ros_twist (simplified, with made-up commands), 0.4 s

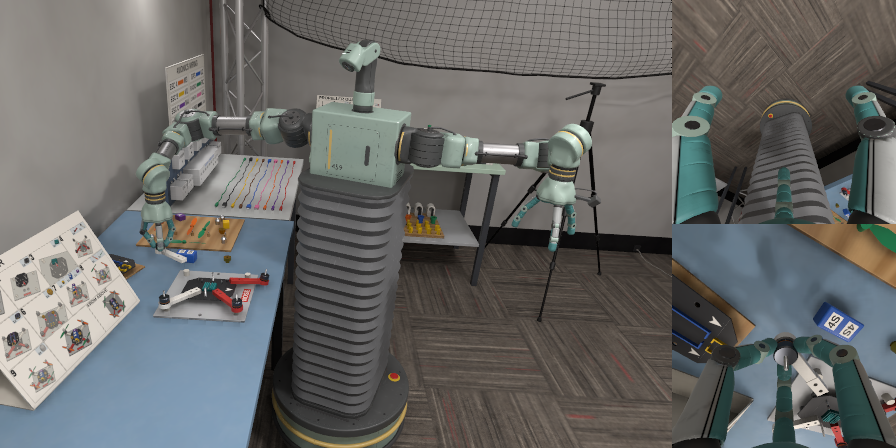R 356 -535 78, 0 0 -100, -23 97 0, 22, tips 0 -17 146, 18 11 146, -16 10 146. L 204 578 305, 0 0 -100, 99 15 0, 142, tips 0 82 147, 71 -41 147, -71 -41 147. Base. Camera 1488 427 810, -87 -29 -41, -34 94 6

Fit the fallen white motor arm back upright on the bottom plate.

right_twist: {linear: {x: 0.034, y: 0.176, z: -0.012}, angular: {x: 0.01, y: 0.01, z: -0.40}}
right_gripper: {position: 0.007}
right_thumb: {thumb_x: 0.000, thumb_y: 0.000, thumb_z: 0.000}
right_index: {index_x: 0.000, index_y: 0.000, index_z: 0.000}
right_middle: {middle_x: 0.000, middle_y: 0.000, middle_z: 0.000}
left_twist: {linear: {x: 0.000, y: 0.001, z: -0.001}, angular: {x: 0.00, y: 0.00, z: 0.00}}
left_gripper: {position: 0.142}
left_thumb: {thumb_x: 0.000, thumb_y: 0.000, thumb_z: 0.000}
left_index: {index_x: 0.000, index_y: 0.000, index_z: 0.000}
left_middle: {middle_x: 0.000, middle_y: 0.000, middle_z: 0.000}
cmd_vel: {linear: {x: 0.000, y: 0.000}, angular: {z: 0.000}}
